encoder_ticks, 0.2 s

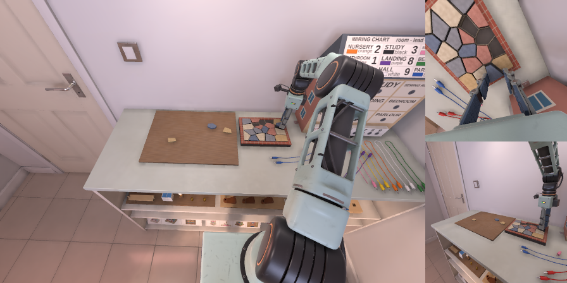R joints 26 63 15 59 -16 61 -82, 649 -204 62, 0 0 -100, 95 -32 0, 39. Torso joints 437. Base. Camera -4 137 707, 62 2 -78, 3 -100 0
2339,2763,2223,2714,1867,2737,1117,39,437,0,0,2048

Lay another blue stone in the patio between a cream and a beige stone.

2340,2765,2223,2717,1867,2732,1117,34,437,0,0,2048
